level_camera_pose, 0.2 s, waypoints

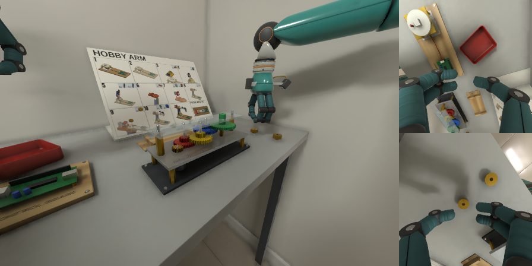R 190 114 433, 1 100 0, -1 0 -100, 34, tips 0 -26 130, 12 25 130, -12 25 130. L -313 -16 220, 0 100 0, -32 0 95, 26, tips 0 22 129, 12 -21 131, -12 -21 131. Base. Camera 937, 0 34 94, 100 0 0
R547528358501600500499500400034t500500500i500500500m500500500 L422496305500600500468500595026t500500500i500500500m500500500 B500500500

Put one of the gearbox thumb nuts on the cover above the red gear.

R547534359501600500505500400034t500500499m500501500 L422496305500600500468500595027t500501500 B499500500
